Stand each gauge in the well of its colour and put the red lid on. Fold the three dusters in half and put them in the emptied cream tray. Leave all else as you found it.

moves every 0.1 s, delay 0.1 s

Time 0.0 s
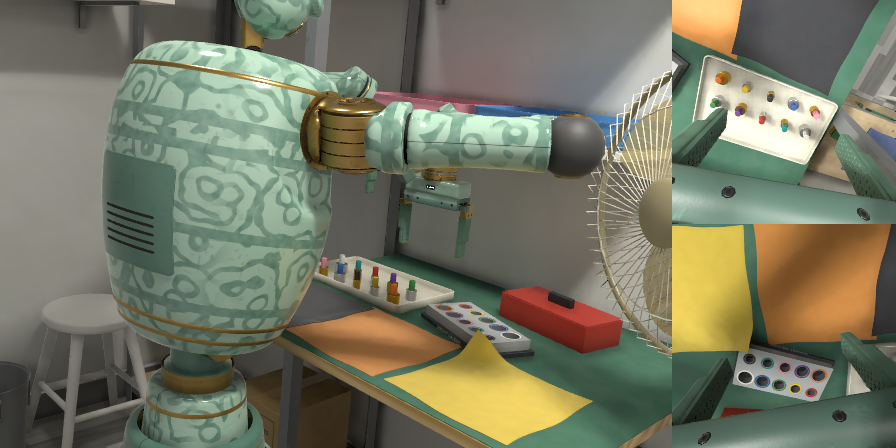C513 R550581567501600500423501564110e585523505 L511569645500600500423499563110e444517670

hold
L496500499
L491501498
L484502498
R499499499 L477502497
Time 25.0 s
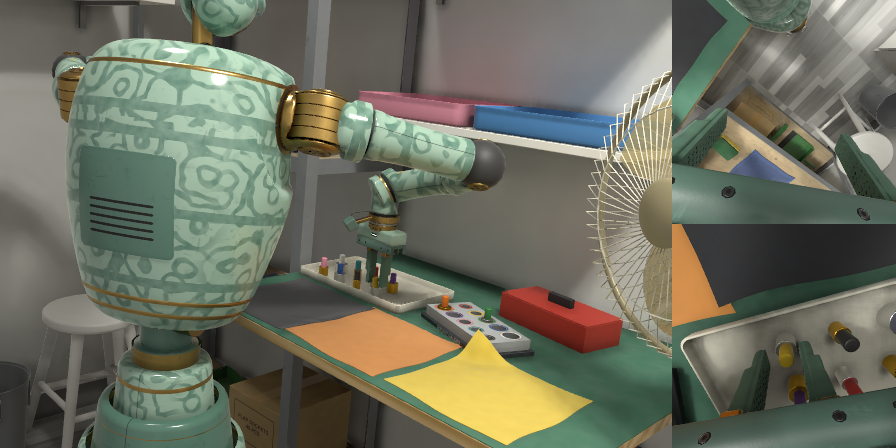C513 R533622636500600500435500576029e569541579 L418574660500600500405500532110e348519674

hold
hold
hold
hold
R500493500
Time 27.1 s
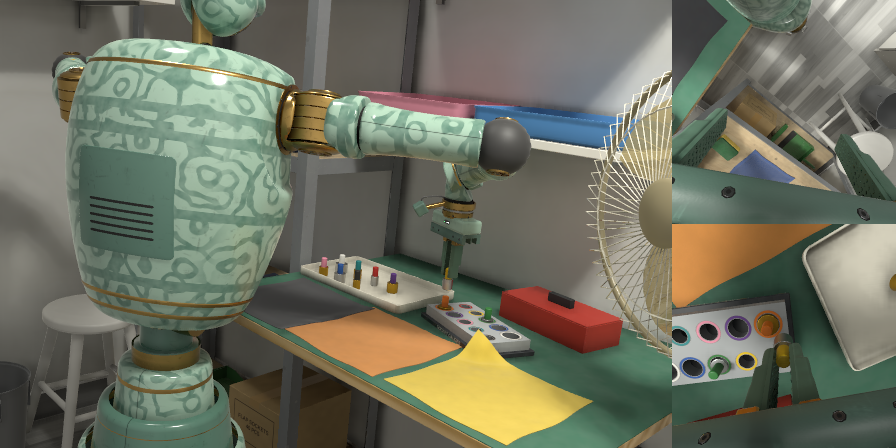C513 R572606608500600501457500590013e569528539 L418574660500600500405500532110e348519674

R532501475500506500500
R523509482499504500500
R513516491499502499500
R505518497500501499500
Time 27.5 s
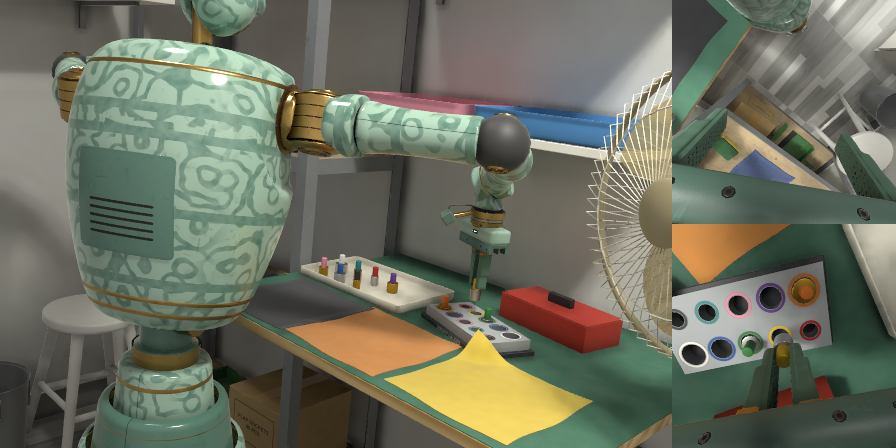C513 R582610600500600500462500593013e567527536 L418574660500600500405500532110e348519674

R501515499
R499508499
hold
hold
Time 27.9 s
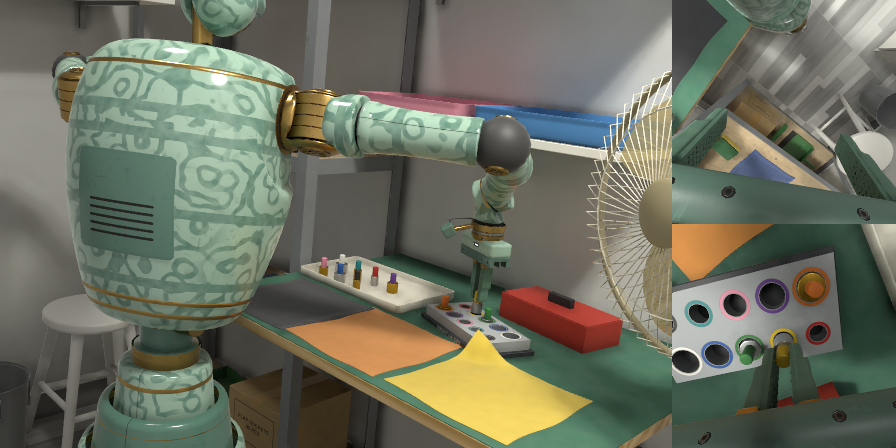C513 R583614600500600500463500593013e568527537 L418574660500600500405500532110e348519674

R500499500
hold
R500500500
R500501500
R500502500
R500504500
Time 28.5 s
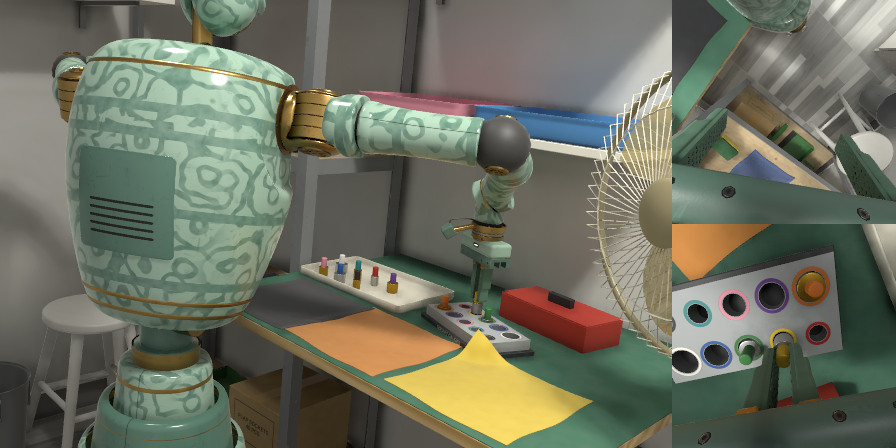C513 R583615600500600500463500593013e568528537 L418574660500600500405500532110e348519674

R500504500
R500504500
R500504499
R500505499
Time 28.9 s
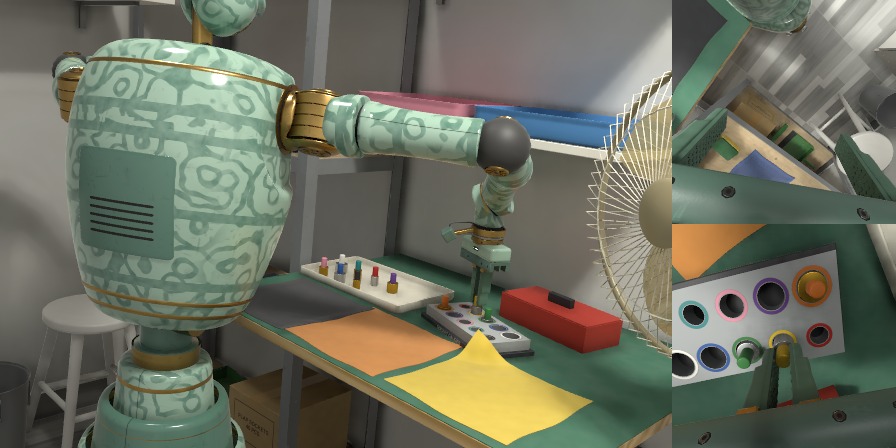C513 R583617600500600500463500593013e568528538 L418574660500600500405500532110e348519674

R500505500
R500504500
R500504500
R500504499
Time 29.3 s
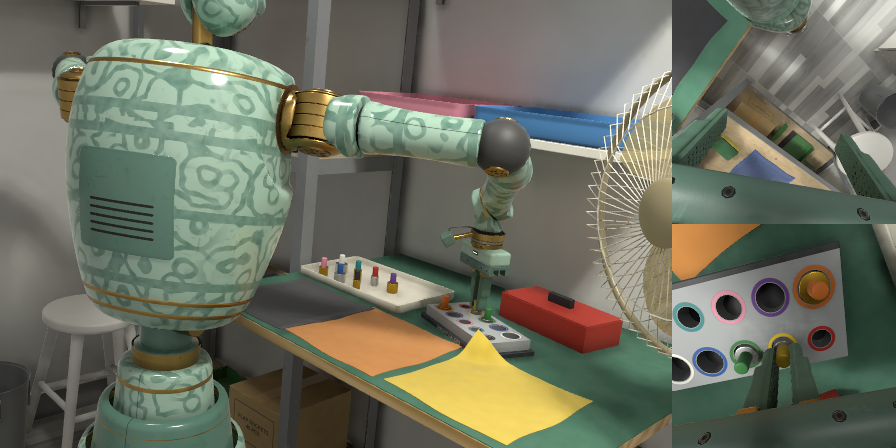C513 R583619600500600500463500593013e568529539 L418574660500600500405500532110e348519674

hold
R500499500
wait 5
R499500500500500500518
hold
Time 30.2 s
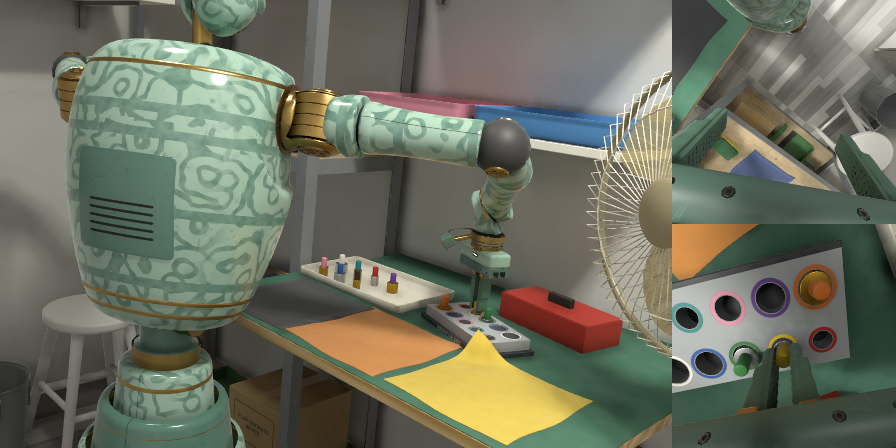C513 R583619600500600500463500593014e568529539 L418574660500600500405500532110e348519674

hold
hold
hold
R500495499
R500488499
